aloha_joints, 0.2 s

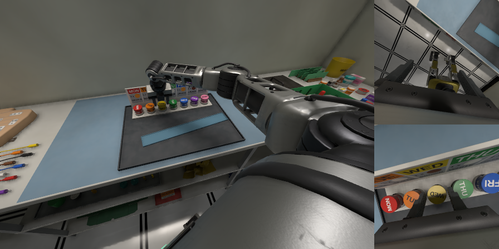R joints 76 33 -80 64 -118 75 -126, 627 -265 64, 31 -13 -94, -37 -93 0, 54. L joints 145 43 -104 113 -44 98 -112, 305 154 373, 0 0 -100, 0 -100 0, 110. Torso joints 407. Base. Head -37 46. Camera 105 -48 461, 56 -42 -72, -60 -80 0
[2.527, 0.752, -1.809, 1.969, -0.774, 1.714, -1.950, 1.00, 1.320, 0.573, -1.388, 1.113, -2.057, 1.311, -2.193, 0.49, 0.407, 0.000, 0.000, 0.000, -0.640, 0.800]

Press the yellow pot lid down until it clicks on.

[2.527, 0.752, -1.809, 1.968, -0.774, 1.714, -1.951, 1.00, 1.343, 0.564, -1.381, 1.090, -2.045, 1.328, -2.215, 0.49, 0.407, 0.000, 0.000, 0.000, -0.638, 0.799]
